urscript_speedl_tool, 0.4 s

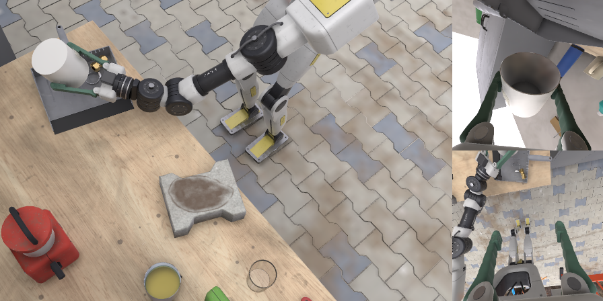R -135 826 1034, 0 100 0, -64 0 77, 124. L -349 1112 803, -96 -11 25, -27 26 -93, 108. Camera 1254, 8 89 45, 100 -9 0

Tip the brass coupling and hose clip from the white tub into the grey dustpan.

speedl(in_tool([0.000, 0.000, 0.000, 0.00, 0.00, 0.00]), a=5) # right
rq_move(0) # right
speedl(in_tool([-0.107, -0.028, 0.011, 0.06, -0.33, 0.37]), a=5) # left
rq_move(43) # left
